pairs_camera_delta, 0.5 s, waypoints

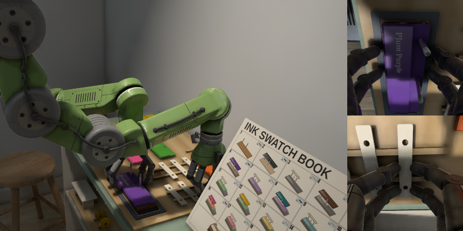R 89 205 1107, -6 93 37, 88 -13 46, 11, tips 18 -12 146, 18 14 146, -18 13 146, -18 -13 146. L -123 183 1112, -5 92 38, 88 -14 45, 68, tips 18 42 147, 18 -42 147, -18 -42 146, -18 42 146. Base. Camera 1368, 5 -92 -38

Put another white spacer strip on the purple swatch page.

R: position x=-6 y=-19 z=-7 rotation rx=+0.0 ry=-0.6 rz=-0.4 grip=-11 thumb thumb_x=+0 thumb_y=+23 thumb_z=-12 index index_x=+0 index_y=-32 index_z=-18 middle middle_x=+0 middle_y=-32 middle_z=-18 ring ring_x=+0 ring_y=+33 ring_z=-19 | L: position x=+1 y=-54 z=-5 grip=+1 thumb thumb_x=+0 thumb_y=+0 thumb_z=+0 index index_x=+0 index_y=+0 index_z=+0 middle middle_x=+0 middle_y=+0 middle_z=+0 ring ring_x=+0 ring_y=+0 ring_z=+0 | base forward=+0 left=+0 turn_left=+0.0
